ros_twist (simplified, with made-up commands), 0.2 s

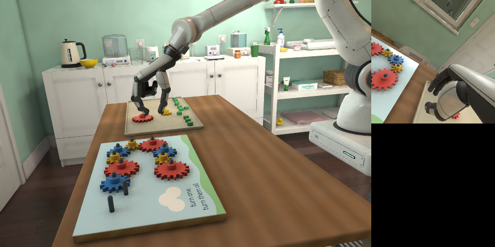R 752 -176 92, 0 1 -100, 99 -13 0, 30, tips 21 41 177, 34 92 178, 9 92 178, -14 57 93, -31 56 84. Base. Camera 797 786 348, -15 -94 -31, -98 18 -5

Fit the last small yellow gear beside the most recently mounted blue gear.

twist: {linear: {x: -0.070, y: -0.225, z: -0.001}, angular: {x: -0.02, y: -0.01, z: -0.15}}
gripper: {position: 0.030}
thumb: {thumb_x: 0.000, thumb_y: 0.000, thumb_z: 0.000}
index: {index_x: 0.000, index_y: 0.000, index_z: 0.000}
middle: {middle_x: 0.000, middle_y: 0.000, middle_z: 0.000}
ring: {ring_x: 0.000, ring_y: 0.000, ring_z: 0.000}
little: {little_x: 0.000, little_y: 0.000, little_z: 0.000}
cmd_vel: {linear: {x: 0.000, y: 0.000}, angular: {z: 0.00}}
